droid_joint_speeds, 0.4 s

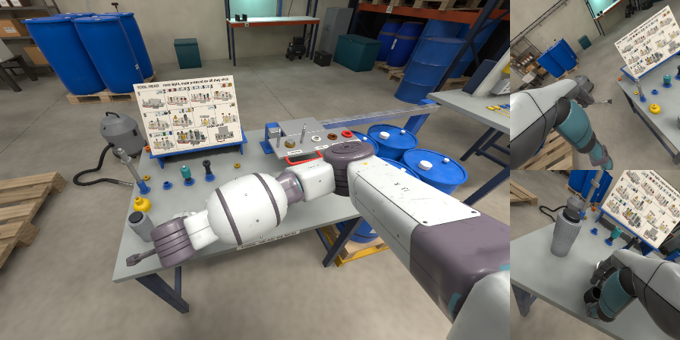R joints 96 19 -101 118 28 -92 102, 555 123 35, -1 0 -100, 100 3 -1, 42, tips 21 26 153, 34 89 154, 9 89 154. L joints 60 79 -3 109 76 -86 20, 636 544 433, 1 0 -100, -100 -1 -1, 119, tips 21 14 152, 30 -130 154, 6 -130 154. Torso joints 429. Base. Head -14 44. Camera 219 -20 647, 70 -18 -69, -24 -97 0

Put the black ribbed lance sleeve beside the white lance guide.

[0.00, 0.00, 0.00, 0.00, 0.00, 0.00, 0.00, 0.75, 0.000, 0.012, 0.000, 0.000, -0.016, 0.000, 0.000, -0.016, 0.000, 0.00, 0.00, 0.00, 0.00, 0.00, 0.00, 0.00, 0.00, 0.000, 0.000, 0.000, 0.000, 0.000, 0.000, 0.000, 0.000, 0.000, 0.000, 0.000, 0.000, 0.000, 0.00, 0.00]
